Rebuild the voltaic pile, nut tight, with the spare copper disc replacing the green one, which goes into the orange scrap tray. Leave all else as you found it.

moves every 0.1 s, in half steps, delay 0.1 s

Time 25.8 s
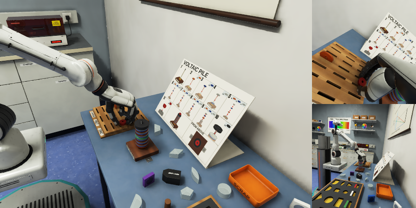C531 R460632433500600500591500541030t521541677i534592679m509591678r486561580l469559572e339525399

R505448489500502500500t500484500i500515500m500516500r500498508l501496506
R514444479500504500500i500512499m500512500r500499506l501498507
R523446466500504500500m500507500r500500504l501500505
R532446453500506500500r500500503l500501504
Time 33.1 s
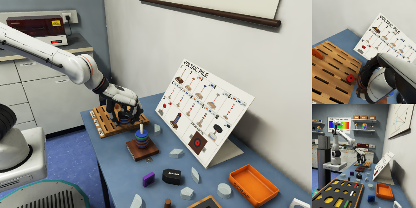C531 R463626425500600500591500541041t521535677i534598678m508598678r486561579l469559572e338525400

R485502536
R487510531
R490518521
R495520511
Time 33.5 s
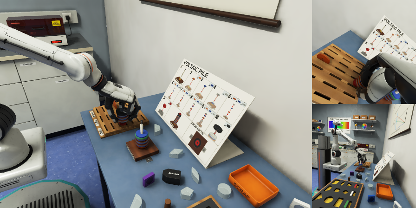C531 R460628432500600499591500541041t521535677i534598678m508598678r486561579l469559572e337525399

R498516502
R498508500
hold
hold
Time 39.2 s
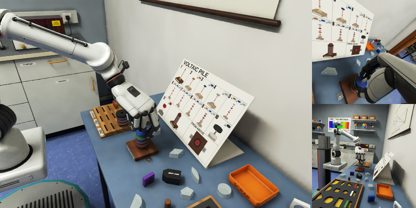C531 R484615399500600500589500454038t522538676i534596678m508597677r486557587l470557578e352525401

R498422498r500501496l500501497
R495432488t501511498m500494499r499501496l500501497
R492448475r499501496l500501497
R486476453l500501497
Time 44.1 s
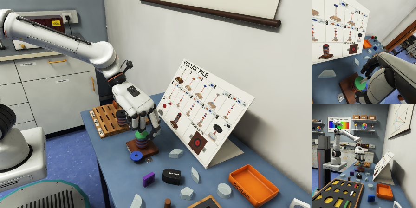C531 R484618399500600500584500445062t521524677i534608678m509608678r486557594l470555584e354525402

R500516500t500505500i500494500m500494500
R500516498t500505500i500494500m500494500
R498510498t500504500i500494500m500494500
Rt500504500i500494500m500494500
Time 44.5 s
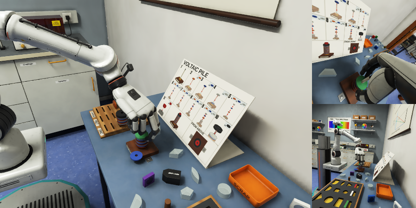C531 R484622399500600500584500445048t521531677i534600678m509600678r486557594l470555584e356525402

Rt500504500i500498500m500499500
Rt500505500i499500500m500500499
Rt500505500
Rt500503499i499495499m500496499r500500499
Rt501507498i499492498m500492498r500501496l501501497
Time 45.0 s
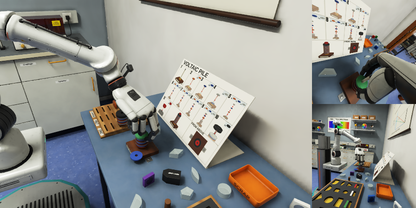C531 R484622399500600500584500445043t521535677i534599679m509599678r486557594l470555584e355525402

Rt501513497i499489498m500490498r500500496l501501496
Rt501514497r500500496
Rr500500496l501501496
R498496500m500492497r500500496
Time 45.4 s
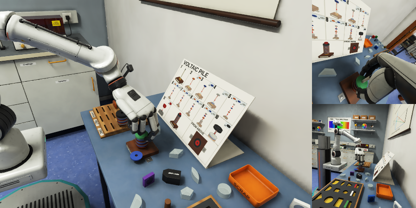C531 R484622399500600500584500445041t521535676i534597678m509597678r486557588l470557580e355525402

R498480500r500501496l500501497
R498458500r500501496l500501497
R498434500
R500422500r500501496l500501497
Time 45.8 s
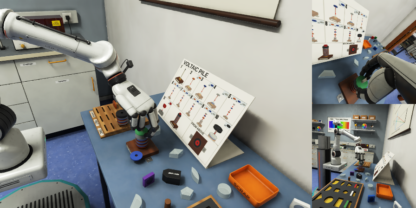C531 R484614399500600500584500445041t522535676i534597678m509597678r486558584l470558575e353525401

R502422500
R510432495502502500500
R527454485504504498500i499492498m500493498r499502498l500501499
R548472473506504495500
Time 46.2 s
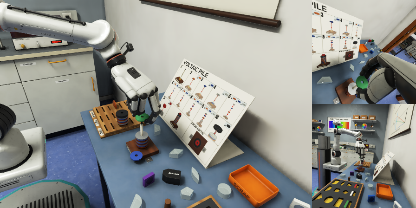C531 R487599398501600501583500444041t521535676i534596678m509597678r486559581l469559573e353525401

R567486464509504493500
R580492458511506491500
R590496453513508491500
R594502449513508489500
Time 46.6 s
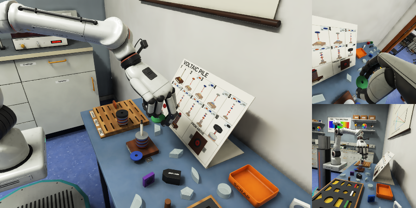C531 R504597390506599510580501441041t521535676i534596678m509597678r486560580l469560573e368528400

R592514449511508487500
R590522451511508485500
R588530454511508485500
R584534454511508485500
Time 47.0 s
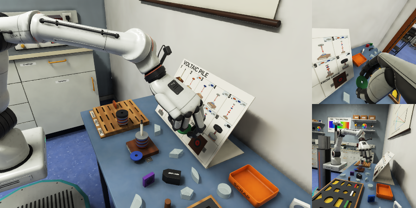C531 R525602380514597518577501436041t521535676i534596678m509597678r485560580l469560573e385534396

R584536456511508487500
R586538456511508487500
R586538456511508485500
R586538454511508485500
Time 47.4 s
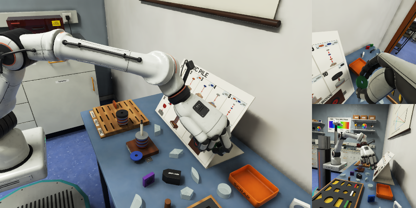C531 R545611371522594526574501433041t521535676i534596678m509597678r486560580l469560573e402545391

R582536456509508485500
R586536454509510485500
R582536456511510485500
R573532463509508487500
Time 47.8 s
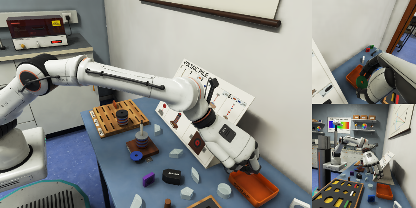C531 R562618363529591531571501429041t521535676i534596678m509597678r485560580l469560573e413558386

R558524471507506489500
R541514482505504491500
R519504490
R506498497500502496500
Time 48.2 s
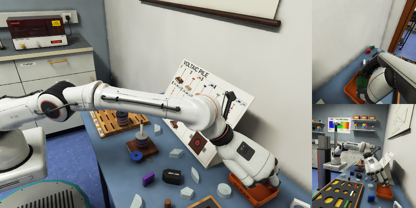C531 R574624357535587534568501427041t521535676i534596678m509597678r485560580l469560573e425579381

R500494500500502496500
hold
hold
hold
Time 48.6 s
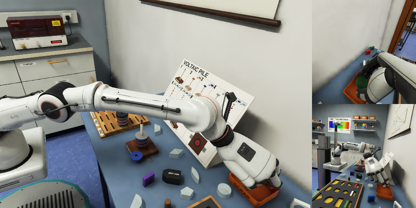C531 R574623357536587534568500427041t521535676i534596678m509597678r485560580l469560573e425578381

hold
R496496502
hold
R496494502
hold
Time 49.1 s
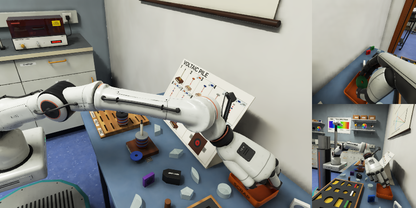C531 R574623357536587534568500426041t521535676i534596678m509597678r485560580l469560573e425577381

hold
hold
R496512500500502500500
R496528500
R496538500500502500500
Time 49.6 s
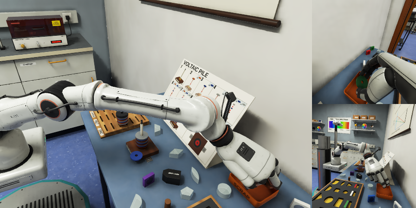C531 R574625357536587534567500426041t521535676i534596678m509597678r485560580l469560573e424576382

R496540500
R498536500
R498530500
R496516500
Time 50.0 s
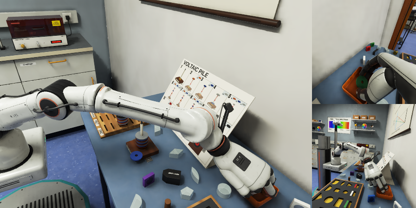C531 R574633357537587533567500426041t521535676i534596678m509597678r485560580l469560573e424576382

hold
hold
R498498502
R498498502t500511498i499494499m500495499
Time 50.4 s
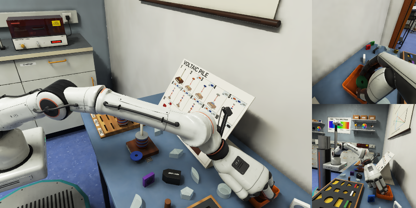C531 R574636357537587533567500426041t521535676i534596678m509597678r485560580l469560573e424576382

Rt500504500i500498500m500498500
R498500500t500499500i500501500m500501500
Rt500499500i500501500
Rt500499500i500502500m500503500
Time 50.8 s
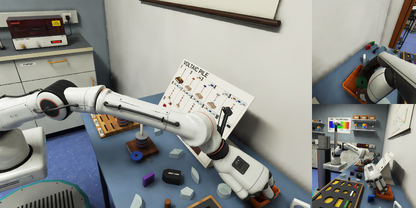C531 R574636357537587533567500426043t521533677i534598679m509597678r485560580l469560573e424576382

Rt500498500i500503500m500504500
R496496500t500495499i500507499m500508500r500499502l500499502
R496478500t500493500m500508501r501496504l500500504
R498454500t500492500i499503500m500509501r500498508l500498505
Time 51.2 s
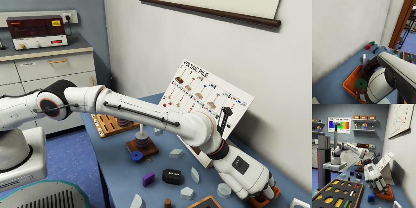C531 R574634357537587533567500425050t521532676i534604678m509602677r486558582l468559575e424576382

R500436500t501493501m500506501r500499506l502497508
R502430500t501500500m501500500r500500504l502497505
R504438500t500503500m500498500r500500503l501498504
R504452498m500497500r500500503l500500502
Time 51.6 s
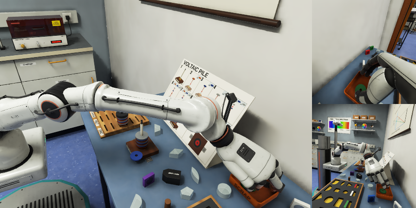C531 R575621357537587533566500425057t522527676i533604678m509606678r486557589l470556582e426580381

R502474500r500500503l500500503
Rr500500503
Rr500500503
R498496500
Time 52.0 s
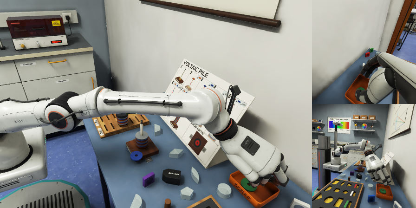C531 R576618356537587533567500425054t521529676i533604678m509604678r486557593l470556585e428586381

hold
hold
R496496500
Rt500495501i499507501m499494497
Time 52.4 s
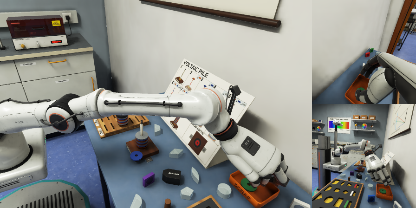C531 R576618356537587533567500425054t521529676i533604678m509604678r486557594l470556585e428587380

Rt500482503i496521503m498475481
Rt500468501i494532501m499462456
Rt500464498i490529498m501468445
Rt500475496i492522495m502485456
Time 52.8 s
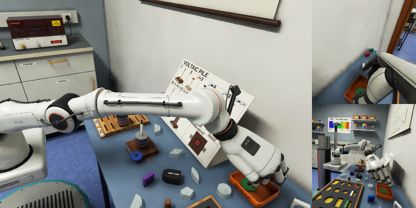C531 R576618356537587533567500425076t521503679i528633681m507569643r486557594l470556585e428587380

hold
Rm500498491
Rm500501494
R494496503t500507501i500497501
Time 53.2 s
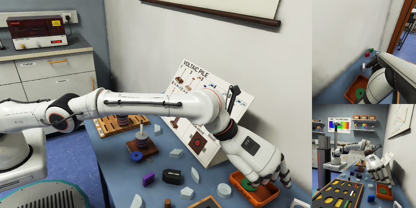C531 R576618356537587533567500425098t521485675i522649676m509560608r486557594l470556585e428587380

R482490506498502502500t500513502i500492502
R469482511496502502500t500515501i500489502
R455474516494502505500t500512500i500489500
R436470522493502509500t500510500i500489500
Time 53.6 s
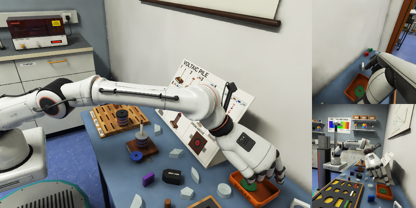C531 R570615358535588531566500425076t521502677i522636678m509562606r486557594l470556585e421570383

R420464530491502513500t500511500i500489500
R411462536489504515500t500513500i500488500
R406464543488504517500t500510500i500489500
R404466549488502519500t500508500i500489500
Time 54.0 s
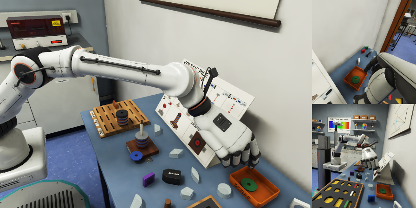C531 R551608365529593523564500423054t521516677i522621678m509562606r486557594l470556585e406549390

R404468551488502519500t500500499i500498500m500500499r500500499
R409472555488504519500t500498500i500499500r499500500
R407476561488504521500t500502500i500496500r499500500
R410482565488504521500t500505500i500494500r500500499l501500499
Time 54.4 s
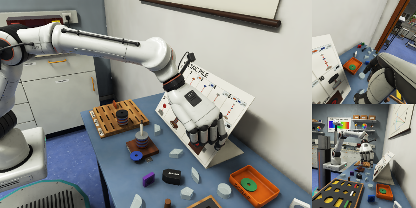C531 R530602376518597514561500421050t521517677i522616678m509562605r485557594l470556585e391537398

R414486566488502521500t500501500i500499500r501500500l501500500
R414490570488502523500t500502500i500498500
R416494572488504523500t500501500i499500500m500500501
R419500578488504521500t500501500i500499500
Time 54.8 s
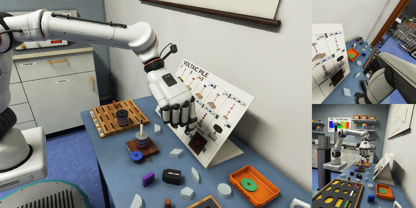C531 R511600391505600504559500419045t521521677i521612678m509562605r486557594l470556585e380532403

R423502580488504521500
R427506581488504523500
R431510583490504523500
R432516587490504521500
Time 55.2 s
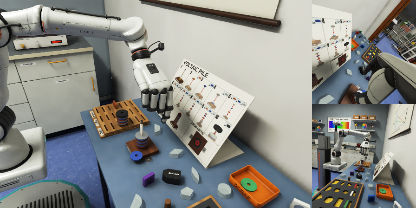C531 R494601408492600495556500417045t521521677i522612678m509562606r486557594l470556585e376530409

R434518589490504521500
R436520590490504521500
R438522590490504521500
R438524590490504521500
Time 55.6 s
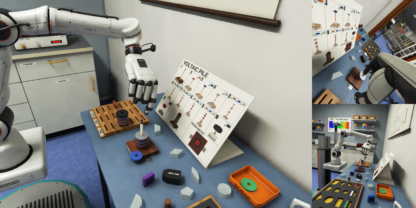C531 R479606427480597486554500416045t521521677i522612678m509562606r486557594l470556585e377532416

R440524590492504521500
R438524590492504521500
R438524590490504521500
R438524590490506521500
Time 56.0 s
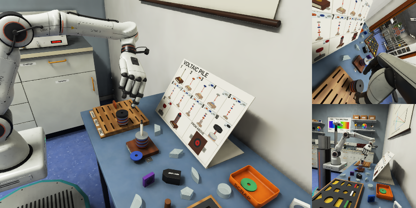C531 R464610445467592479552499414045t521521677i522612678m509562606r486557594l470556585e381536425

R438526590492506521500
R440524586492504519500
R443526580492504519500
R452530567494504517500
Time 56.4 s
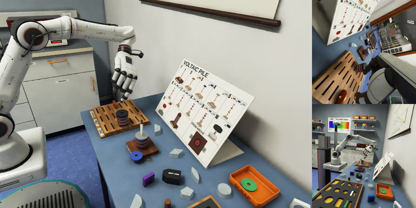C531 R450615464455585473549498413045t521521677i522612678m509562606r486557594l470556585e385543437

R466534549497504512500
R481538528499502508500
R491534511
R496520504
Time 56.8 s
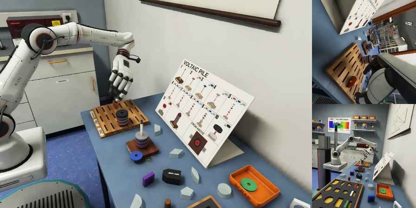C531 R445623471450582471548499412045t521521677i522612678m509562606r486557594l470556585e387547443

hold
hold
hold
hold
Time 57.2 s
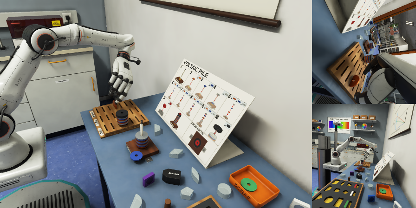C531 R445623471450582472548499412045t521521677i522612678m509562606r486557594l470556585e387548443

hold
R500498496
R501498494
hold
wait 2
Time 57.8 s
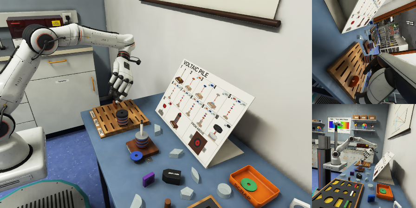C531 R445623471450582472548499412045t521521677i522612678m509562606r486557594l470556585e387548443

R500516498t500504500i500495500
R500532498t500505500
R500536498t500505500i500495500
R500528498t500504500i500495500
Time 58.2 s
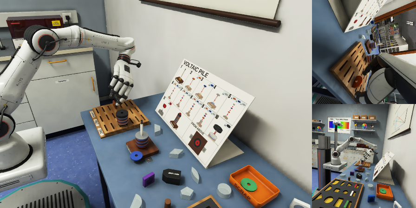C531 R446629471449582472548499412038t521525677i522607678m509562606r486557594l470556585e388549444

R500522498t500504500i500494500
R500512498t500504500i500495500
R500504498t500504500i499494500
R500500498t500504500i499494500
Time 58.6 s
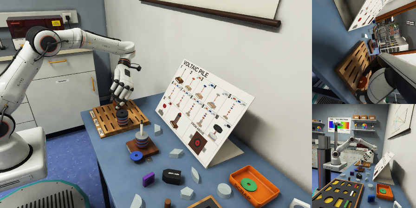C531 R446633471450582472548499412030t521530677i522601678m509562606r486557594l470556585e389549445

Rt500504500i500494500
Rt500504500i500496499
Rt500501500i500495499
Rt500505499i501492498m500500498r499501498l500500498
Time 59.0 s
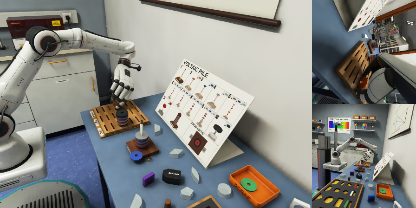C531 R446633471450582472548499412027t521532677i521599678m509562606r486557594l470556585e389550445

Rt501509498i502488498m500499495r500500496l500500496
R498496498t501510498i502488498r500500496l501500496
R498478498t501510498m500500495r500500496l501501496
R500460496502500500500m500500495r500500496l501501496
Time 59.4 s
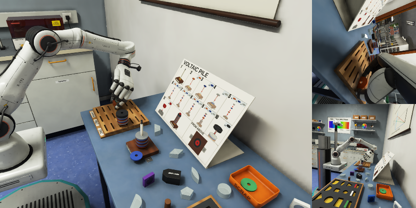C531 R446631471450582472548499412025t521532677i522597678m509561600r486557589l470556580e388549444

R505448489508494495500m500500496r500501496
R512444479511488489500m500500496r500501496l500501497
R519448466518480482500m500500496r499501496l500501497
R524460460524474478500m500500496r499501496l500501497
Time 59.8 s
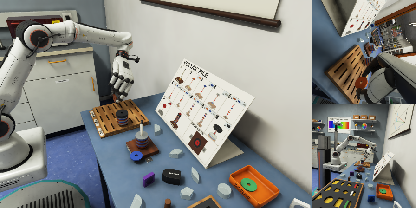C531 R449621467459587475556503417025t521532676i522597678m509561594r486558584l470558576e381540436

R526468457526474475500m500501496l500501497
R528470457526474475500r500502498
R528468455528472473500
R528468453528472473500m500502498r500502498l500501499
